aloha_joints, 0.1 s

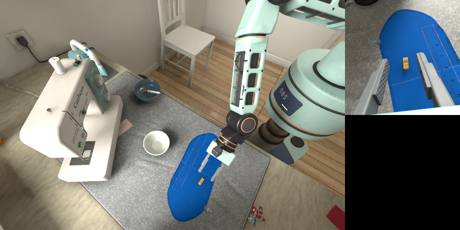R joints 16 73 40 110 -5 -30 126, 601 273 71, 54 54 -64, 71 -70 0, 40. Torso joints 207. Camera 755 386 658, -10 -55 -83, -99 14 3
[0.273, 1.278, 0.706, 1.921, -0.079, -0.521, 2.200, 0.50, 0.207]

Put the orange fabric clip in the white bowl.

[0.229, 1.314, 0.680, 1.875, -0.059, -0.559, 2.224, 0.28, 0.207]
